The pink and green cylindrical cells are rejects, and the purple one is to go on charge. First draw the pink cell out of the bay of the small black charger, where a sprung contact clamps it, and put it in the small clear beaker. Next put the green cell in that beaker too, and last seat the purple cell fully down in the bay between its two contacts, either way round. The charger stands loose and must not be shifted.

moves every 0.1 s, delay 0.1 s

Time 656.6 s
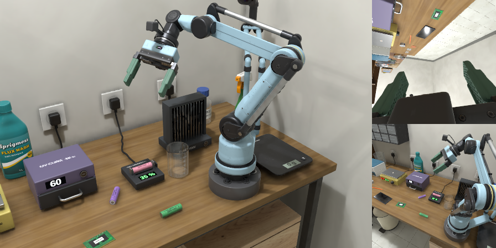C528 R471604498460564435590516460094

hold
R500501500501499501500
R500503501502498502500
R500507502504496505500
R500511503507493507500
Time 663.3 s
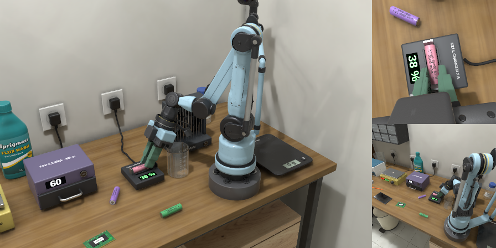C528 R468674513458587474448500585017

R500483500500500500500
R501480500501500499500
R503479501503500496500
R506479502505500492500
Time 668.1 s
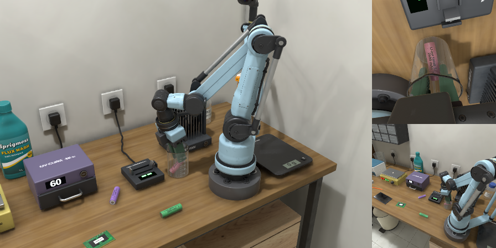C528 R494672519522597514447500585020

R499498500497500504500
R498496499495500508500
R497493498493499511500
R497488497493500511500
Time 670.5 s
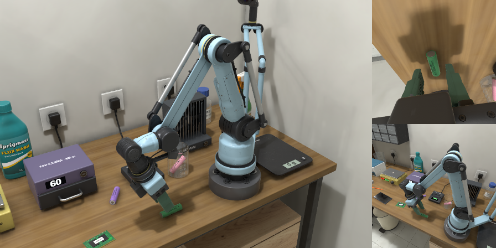C528 R484675466533591523444500583039

hold
R500503500
R500507500500500500495
R501514501
R502517502500500500493
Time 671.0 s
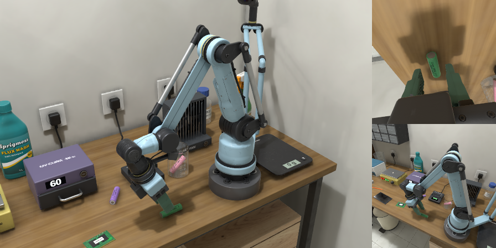C528 R484676466534591522444500583039

R502516502
R502511501
R501506500
hold
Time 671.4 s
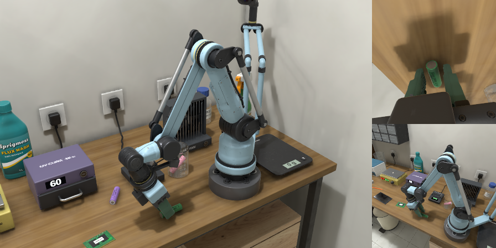C528 R485682467534591522444500583032

hold
R500500500
R500500500500499500468
hold
R500501500
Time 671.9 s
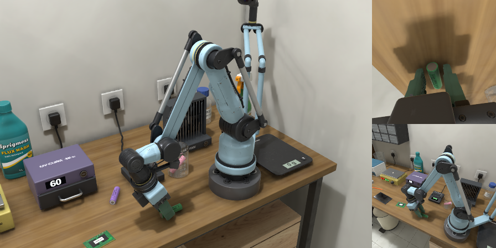C528 R485683467534591523443500582032

hold
hold
R500500500
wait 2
R500497500
R500493500501501500500
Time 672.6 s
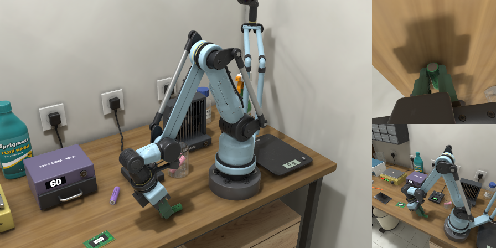C528 R485683467534591523443500582017

R500487501502503501500
R500482503503506503500
R501480505505510505500
R501480508506513507500
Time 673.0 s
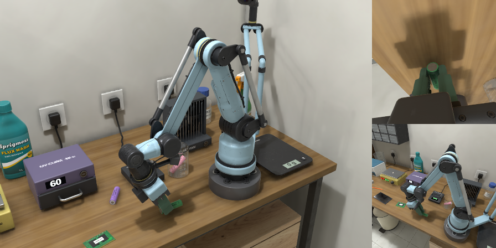C528 R485679467533591523445498584017

R501482510508516508500
R501483513508517508500
R501485515508518508500
R502486516508518509500
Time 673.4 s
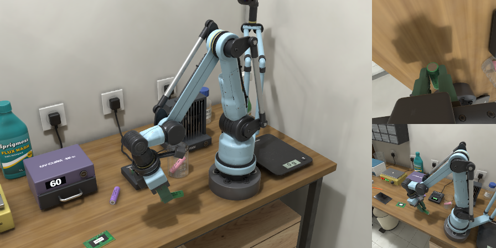C528 R485671471529592526466485593017

R502487516508518509500
R502487517508518509500
R502487517507518509500
R503488518507518510500
